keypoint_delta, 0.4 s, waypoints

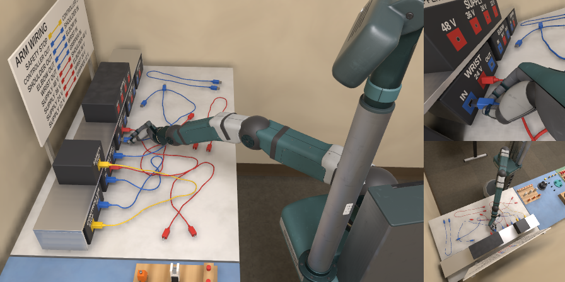R -301 985 1121, -86 49 -9, -2 14 99, 2, tips 15 35 124, 16 59 126, 7 45 63. Base. Camera 1814, 1 66 75, 100 -1 0

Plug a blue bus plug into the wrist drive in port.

R494500500500501504500500496t504533484i507467482m500499501
